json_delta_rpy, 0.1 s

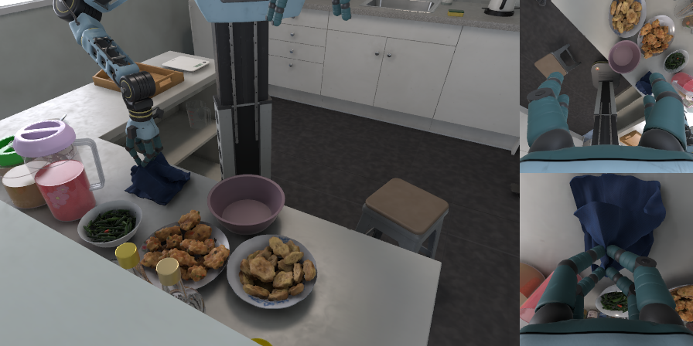R 226 -369 110, -1 -11 -99, 61 79 -9, 0, tips 18 -8 131, 19 7 132, -19 6 132, -19 -9 132. L 495 -5 535, 0 0 -100, 0 -100 0, 112, tips 19 66 131, 19 -66 131, -19 -66 131, -19 66 131. Camera 1120 -270 678, -77 21 -60, 27 96 -1

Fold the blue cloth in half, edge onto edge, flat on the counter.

{"right": {"position": {"x": -2.1, "y": -6.6, "z": -0.8}, "rotation": {"roll": -3.9, "pitch": 0.5, "yaw": 0.7}}}
